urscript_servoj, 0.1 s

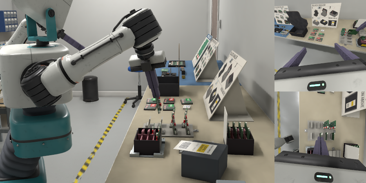R joints 121 19 -103 100 -77 69 21, 475 11 168, 29 18 -94, 83 -53 16, 1. L joints 111 122 -41 140 -61 90 24, 264 387 316, 79 -5 -61, -6 -100 0, 128. Torso joints 312. Base. Camera 16 -1184 474, 30 93 -22, 95 -31 -2
servoj([2.1061, 0.3282, -1.7953, 1.7414, -1.3387, 1.2099, 0.3610]) # right
rq_move(252) # right
servoj([1.9426, 2.1208, -0.7148, 2.4426, -1.0613, 1.5790, 0.4129]) # left
rq_move(0) # left
set_torso([0.312])
set_base([0.000, 0.000, 0.0000])

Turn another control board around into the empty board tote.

servoj([2.1549, 0.3068, -1.8345, 1.7540, -1.3426, 1.2507, 0.6527]) # right
rq_move(255) # right
servoj([1.9432, 2.1216, -0.7154, 2.4420, -1.0611, 1.5792, 0.4119]) # left
set_base([0.000, 0.000, -0.0002])
